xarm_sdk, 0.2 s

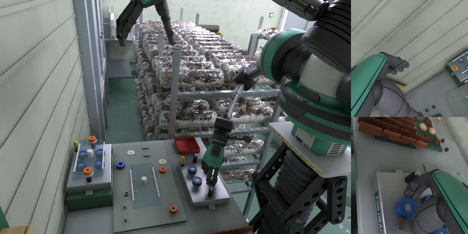R 258 -122 55, 0 1 -100, 60 80 1, 39, tips 15 19 125, 24 73 125, 6 72 125, -10 41 56, -22 41 51. L 533 -51 605, 0 0 -100, -100 0 0, 96, tips 15 12 123, 21 -106 124, 4 -106 125, -13 -107 122, -28 -104 102. Base. Camera 603 526 720, -22 -85 -48, -97 22 6
right.set_servo_cartesian([258.2, -121.7, 54.8, 179.6, 0.0, 143.0])
right.set_gripper_position(343)
right.move_thumb(15.3, 19.0, 124.7)
right.move_index(23.7, 73.0, 125.3)
right.move_middle(5.7, 72.3, 125.3)
right.move_ring(-10.1, 41.4, 56.1)
right.move_little(-21.9, 41.4, 51.2)
left.set_servo_cartesian([533.3, -50.6, 604.6, 180.0, 0.2, -90.0])
left.set_gripper_position(850)
left.move_thumb(15.0, 12.0, 123.1)
left.move_index(21.1, -105.7, 124.2)
left.move_middle(4.0, -106.2, 125.3)
left.move_ring(-12.6, -106.9, 121.5)
left.move_little(-28.1, -104.4, 102.2)
base.move(0.0, 0.0, 0.0)

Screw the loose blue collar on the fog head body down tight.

right.set_servo_cartesian([259.1, -123.8, 54.5, 179.6, 0.0, 166.5])
right.set_gripper_position(366)
right.move_thumb(14.9, 17.4, 124.7)
right.move_index(23.7, 73.3, 125.2)
right.move_middle(5.7, 74.3, 125.3)
right.move_ring(-10.1, 40.4, 58.2)
right.move_little(-21.9, 40.4, 52.2)
left.set_servo_cartesian([533.1, -50.2, 604.7, 179.9, 0.1, -90.0])
base.move(-0.1, -0.1, 0.0)
